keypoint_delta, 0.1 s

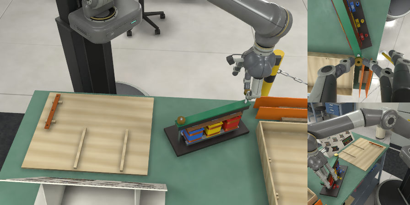R 332 791 761, -1 100 0, 2 0 100, 19, tips 0 -23 174, 30 94 177, 0 20 177, -30 95 176. Base. Camera 1795, 1 75 66, 100 -1 0

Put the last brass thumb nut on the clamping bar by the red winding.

R502509499501500513501500483t500522490i500500500m500466483r500500500 B500500500
